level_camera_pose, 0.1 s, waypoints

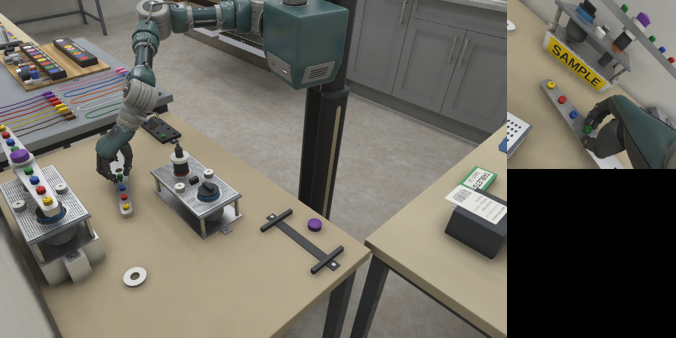R -368 622 804, -2 100 1, -76 -1 -65, 17, tips 14 31 124, 24 65 126, 6 63 125, -10 42 61, -22 41 56. Base. Camera 1458, -1 60 80, 100 1 0
R408656451498600501424499435017t500500500i500500500m500500500r500500500l500500500 B500500500

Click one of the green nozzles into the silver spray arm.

R408655451497600500424498435017i500499500r500500501l500500502
